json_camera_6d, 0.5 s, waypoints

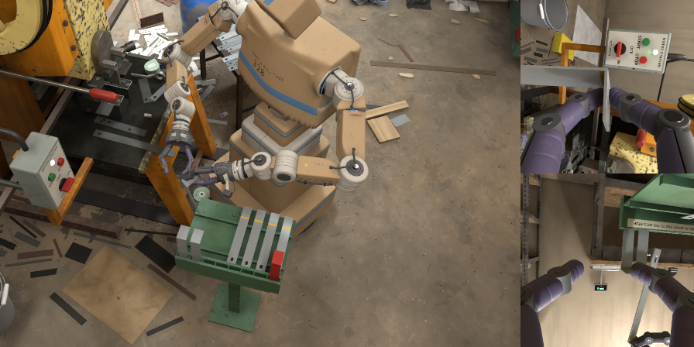R -296 -8 1826, -7 97 -24, 100 8 3, 42, tips 0 -30 146, 0 29 146. L -219 18 1613, -97 17 19, -25 -47 -85, 0, tips 0 7 145, 0 -6 146. Base. Camera 1655, 5 -56 -83
{"right": {"position": [-0.296, -0.008, 1.826], "rotation": [-0.049, 0.234, 0.971, 0.996, 0.083, 0.030], "gripper": 0.042, "thumb": [0.000, -0.030, 0.146], "index": [0.000, 0.029, 0.146]}, "left": {"position": [-0.219, 0.018, 1.613], "rotation": [0.053, 0.867, -0.496, -0.253, -0.469, -0.846], "gripper": 0.000, "thumb": [0.000, 0.007, 0.145], "index": [0.000, -0.006, 0.146]}, "base": [0.000, 0.000, 0.000]}

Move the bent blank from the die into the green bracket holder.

{"right": {"position": [-0.361, -0.068, 1.894], "rotation": [-0.099, 0.043, 0.994, 0.829, 0.557, 0.058], "gripper": 0.042, "thumb": [0.000, -0.030, 0.145], "index": [0.000, 0.029, 0.146]}, "left": {"position": [-0.147, 0.084, 1.602], "rotation": [0.583, 0.695, -0.421, -0.067, -0.475, -0.877], "gripper": 0.000, "thumb": [0.000, -0.019, 0.128], "index": [0.000, 0.033, 0.117]}, "base": [0.000, 0.000, 0.000]}
